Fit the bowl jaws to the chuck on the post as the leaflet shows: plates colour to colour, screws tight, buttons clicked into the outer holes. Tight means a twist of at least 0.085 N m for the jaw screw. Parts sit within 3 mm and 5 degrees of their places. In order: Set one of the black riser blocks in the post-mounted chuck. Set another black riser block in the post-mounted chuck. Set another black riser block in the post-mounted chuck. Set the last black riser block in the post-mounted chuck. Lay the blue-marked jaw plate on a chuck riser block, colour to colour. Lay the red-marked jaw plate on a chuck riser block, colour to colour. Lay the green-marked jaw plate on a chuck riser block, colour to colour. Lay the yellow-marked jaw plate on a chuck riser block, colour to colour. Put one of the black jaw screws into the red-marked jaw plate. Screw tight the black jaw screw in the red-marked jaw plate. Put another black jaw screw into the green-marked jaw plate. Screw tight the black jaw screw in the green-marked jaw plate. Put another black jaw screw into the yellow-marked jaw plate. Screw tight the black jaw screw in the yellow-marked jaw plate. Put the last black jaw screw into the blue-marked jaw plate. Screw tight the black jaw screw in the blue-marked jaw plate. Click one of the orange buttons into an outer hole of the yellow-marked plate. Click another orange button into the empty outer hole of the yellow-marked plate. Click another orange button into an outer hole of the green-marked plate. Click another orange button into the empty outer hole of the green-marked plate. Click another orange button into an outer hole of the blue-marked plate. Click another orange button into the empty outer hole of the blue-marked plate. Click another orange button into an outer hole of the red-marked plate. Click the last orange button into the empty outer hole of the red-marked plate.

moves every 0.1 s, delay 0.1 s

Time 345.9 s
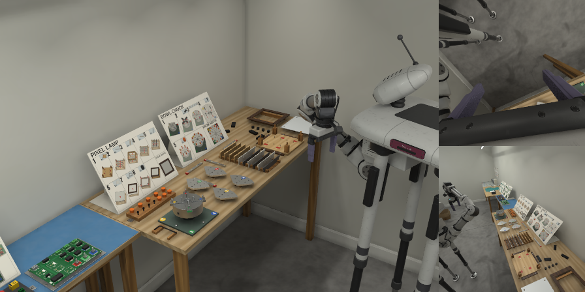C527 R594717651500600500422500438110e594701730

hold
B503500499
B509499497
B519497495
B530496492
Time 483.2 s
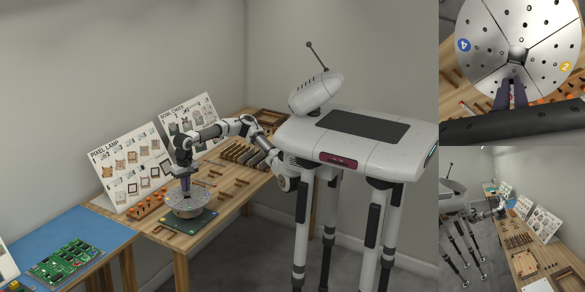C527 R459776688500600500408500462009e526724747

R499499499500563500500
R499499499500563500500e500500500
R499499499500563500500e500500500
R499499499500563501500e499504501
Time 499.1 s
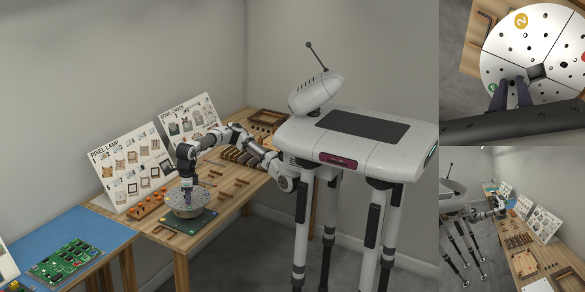C527 R463776665500600499474500596017e511734740

R500500500500437500500
R500500500500437501500e500500500
R500500500500437501500e500500500
R500500500500437501500e500500500
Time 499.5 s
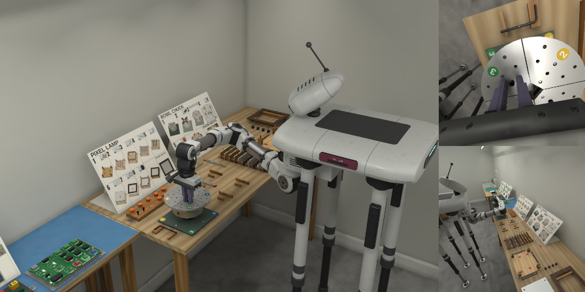C527 R463776665499600499413500550017e512734739

R500500500500437500500e501495499
R500500500500437500500
R500500500500437500500e500500500
R500501500500437500500e500500500
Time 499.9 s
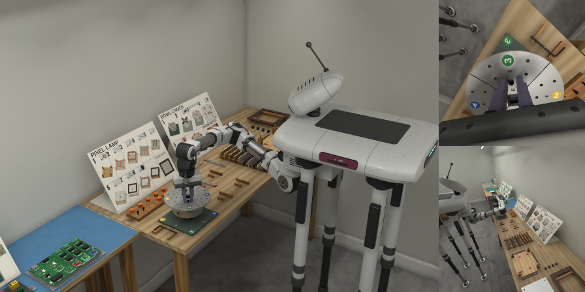C527 R463776665500600499412499453017e512734740

R500500500501437501500e500500500
R500500500500437501500e501498500
R500500500500441500483
R500500500500462500500
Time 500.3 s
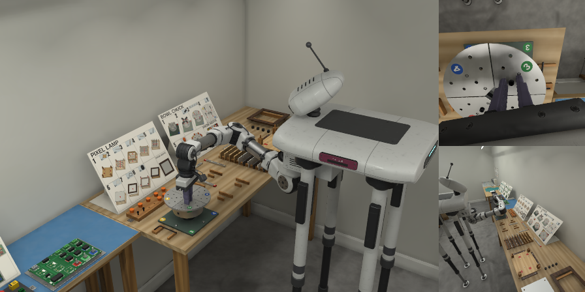C527 R463776666499600499479499402017e512733740

R500500499500484500500
hold
hold
hold
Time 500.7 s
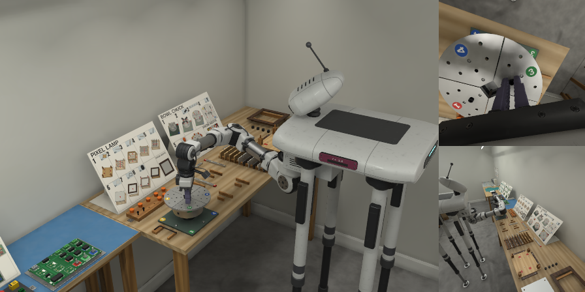C527 R463776666499600499494499400009e511735740

R500500500500504500500
R500500500500525500500
R500500500500548500500
R500500500500560500500
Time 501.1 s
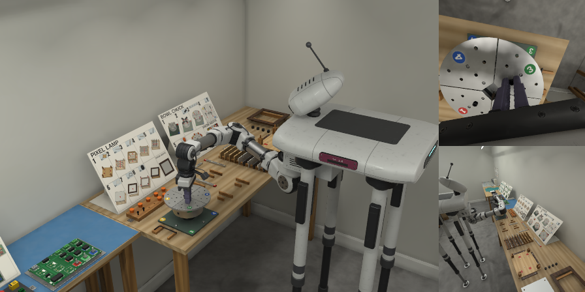C527 R463776666499600500461499408009e512732739

R500500499499563500500
R500499499499563500500
R500499499499563500500
R499499499500563500500e503491499
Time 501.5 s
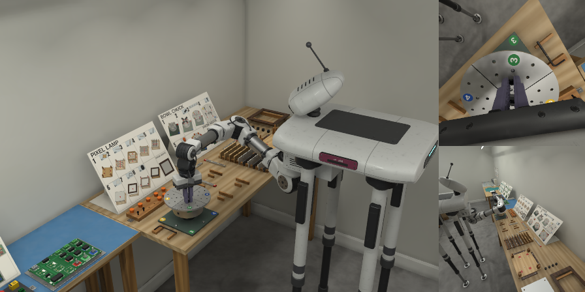C527 R463776666499600500404499473009e515723739

R499499499500563500500e500497499
R499499499499563500500e499502500
R499499499499563500500e501499500
R499499499499563500500e500502501
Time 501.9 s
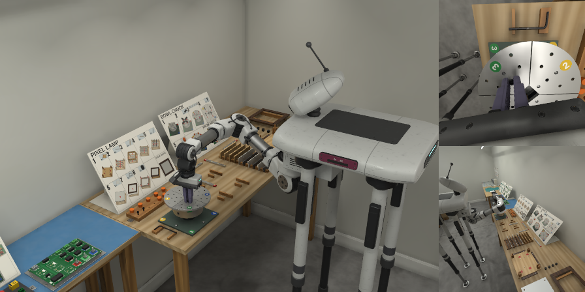C527 R463776666500600500419500558009e516723738

R498499499499563500500e500499500
R498499499499563500500e499502500
R498499499500563500500e500499500
R498499500500563501500e499502500
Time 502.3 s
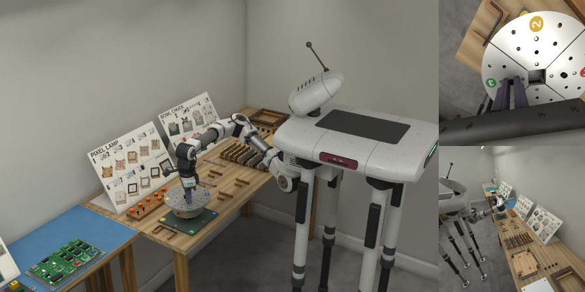C527 R463776665500600500494500600009e515723738

R498499500500563501500e500500500
R498499500500563500500e500501500
R498499500500564500500e501498500
R498499500500564500500e500501501
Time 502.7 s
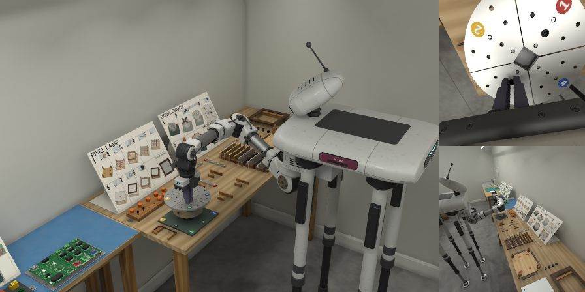C527 R463776665500600499575500567009e515723738

R498499500500563500500
R498499501500563500500e503492499
R499499501500559500510e502497500
R499499501500538500508
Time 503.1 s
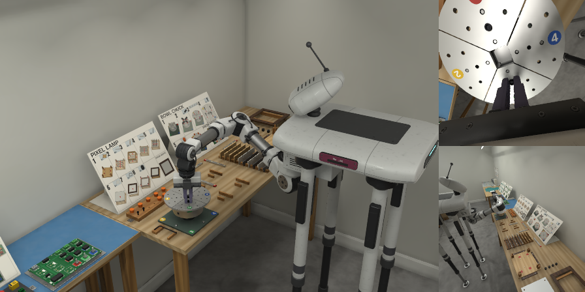C527 R463776665500600499599500485009e516721738

R499499501500515500500
hold
hold
hold
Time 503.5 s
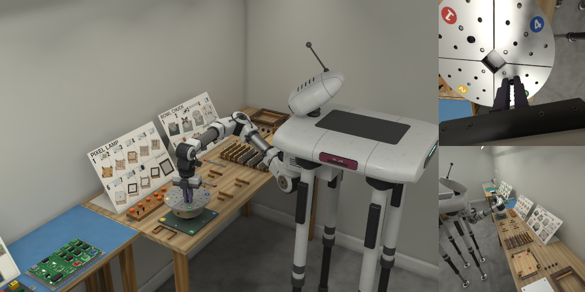C527 R463776665500600499596500472011e516721738

hold
R500500500500500500500
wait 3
R500500500500475500500e496511502
R500500500500450500500
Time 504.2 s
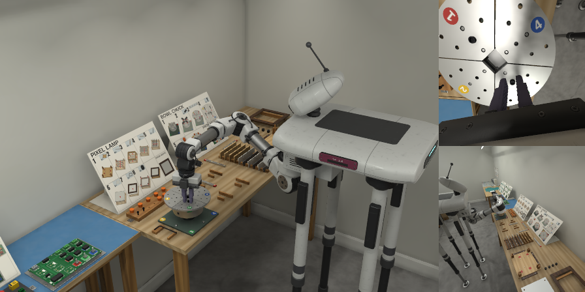C527 R463776665500600499597500474017e516722738

R500500500500438501500
R500500500501437501500e492522503
R500500500501437501500
R500500500500437500500
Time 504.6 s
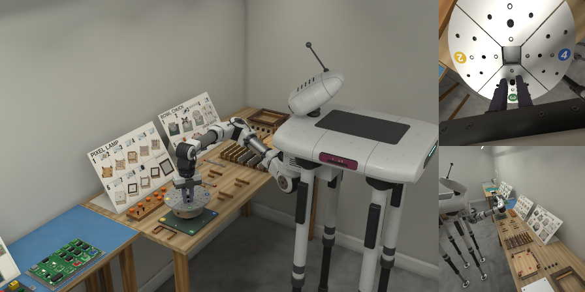C527 R463776665499600499582501557017e513731739

R500500500500437500500e498505500
R500500500500437500500
R500500500501437501500e499501499
R500501499500437501500e500499499
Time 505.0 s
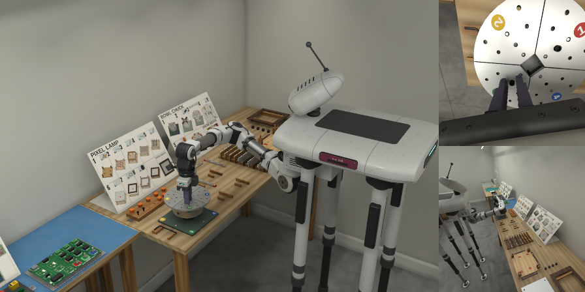C527 R463776665500600499507501600017e512734739

R500500500500437501500
R500499500500437500500e501497500
R500500500500437500500
R500500500500437500500e501497500
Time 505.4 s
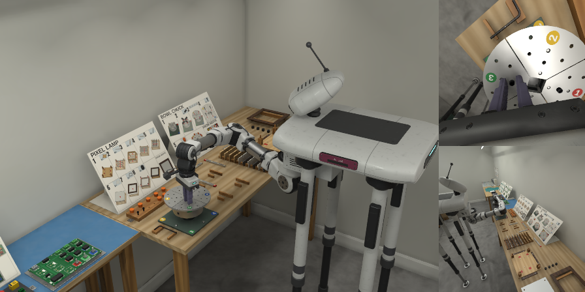C527 R463776665499600499426500568017e512733739

R500501500500437500500e500499500
R500500501501437501500e500499500
R500500500500437501500e501498500
R500500500500437500500
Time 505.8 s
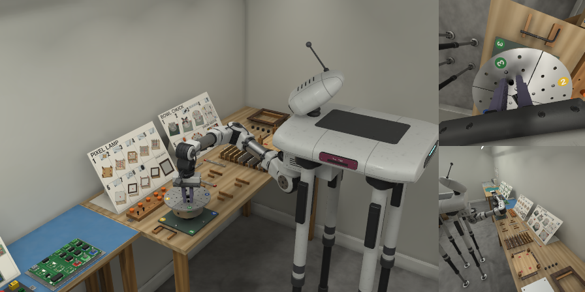C527 R463776665499600500401499485017e512733740

R500499500500437500500e500498499
R500500499500437500500e500502501
R500500500500437501500e500498499
R500500500500441500483e501498500
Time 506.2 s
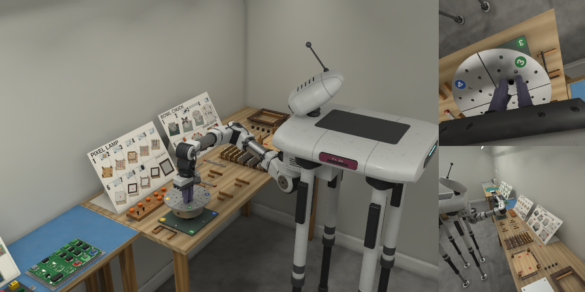C527 R463776665499600499441499419017e512733740

R500500501500462500500
R500500500500485500500
hold
hold
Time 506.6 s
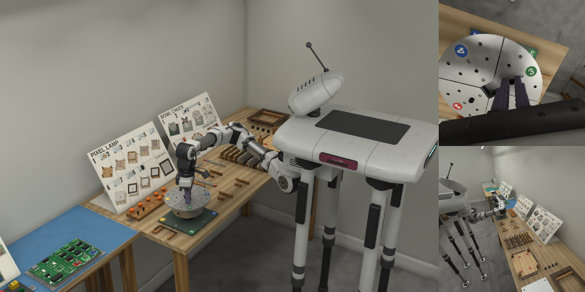C527 R463776666500600499493499400009e512733740

hold
R500500500500504500500
R500500500500524500500
R500500500500547500500
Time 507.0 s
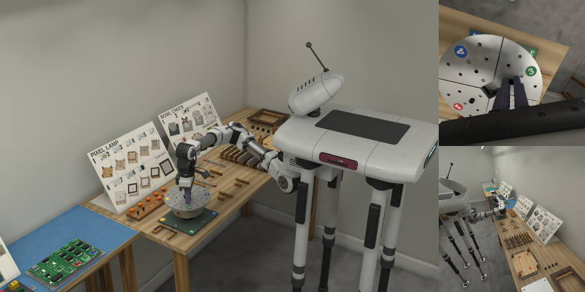C527 R463776666500600499480499402009e512732740

R500500500500560500500
R500499500500563500500e508475497
R500499499500563500500e506481497
R500499499500563500500e502492498
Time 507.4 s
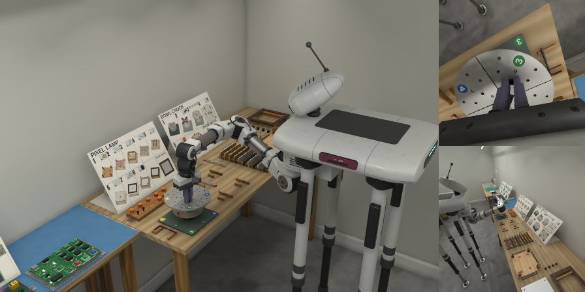C527 R463776666499600500412499452009e515724739

R499499499499563500500
R499499499499563500500e500500500
R499499499499563500500e500500500
R499499499499563500500e498504500
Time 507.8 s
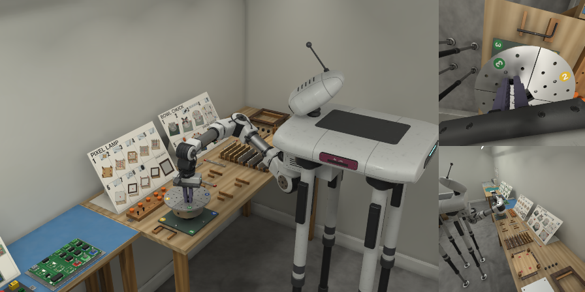C527 R463776666500600500408500538009e516723739

R499499499500563500500e500498499
R499499499500563500500e498503500
R498499499499563500500e500498499
R498499499499563500500e499503501
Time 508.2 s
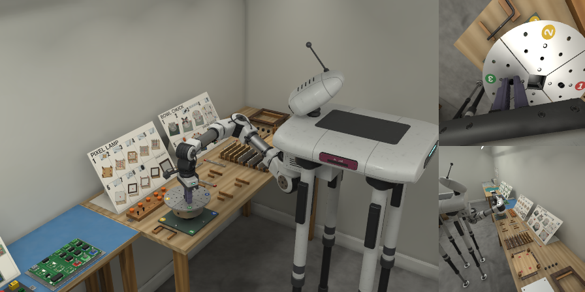C527 R463776665500600500472500596009e516723738

R498499500500563500500e501498500
R498499500500563500500e499502500
R498499500500563500500e501498500
R498499500500563501500e499503501
